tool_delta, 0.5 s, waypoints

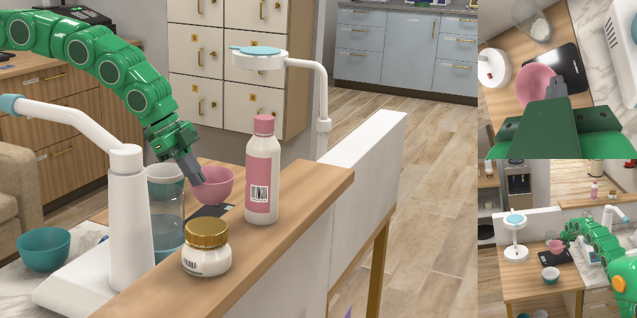R -84 518 1212, 50 86 -15, -56 19 -81, 2. Camera 663, 1 36 93, 100 -1 0

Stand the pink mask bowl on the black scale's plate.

R493519558496503508498
